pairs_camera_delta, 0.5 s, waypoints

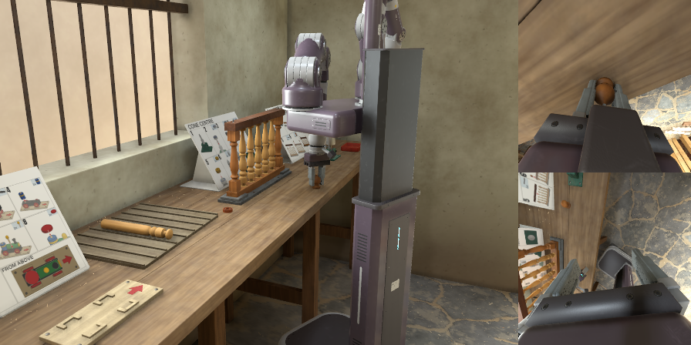R 509 -358 1961, -16 88 45, 98 19 -3, 94. L 234 39 1905, 1 97 26, 92 -11 38, 33. Base. Camera 1378, -1 -97 -26

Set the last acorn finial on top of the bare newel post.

R: position x=-53 y=+43 z=+72 rotation rx=-2.6 ry=-27.7 rz=-9.5 | L: position x=-56 y=-55 z=-34 rotation rx=-5.1 ry=-14.2 rz=-3.1 grip=-9 | base forward=+0 left=+0 turn_left=+0.0
